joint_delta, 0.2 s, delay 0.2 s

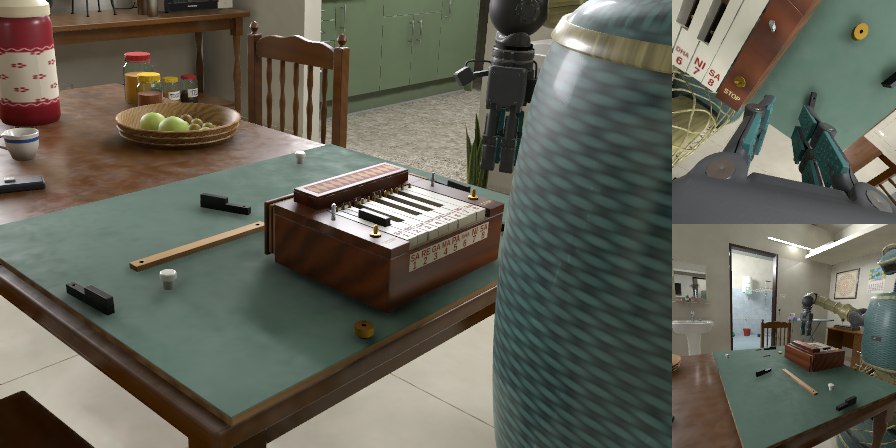R joints 170 73 17 137 107 81 28, 466 -368 164, 1 1 -100, 37 -93 -1, 34. Torso joints 507. Base. Camera -169 682 508, 64 -68 -36, -72 -70 3

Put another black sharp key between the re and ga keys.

R491657556486430656422500 B500500500
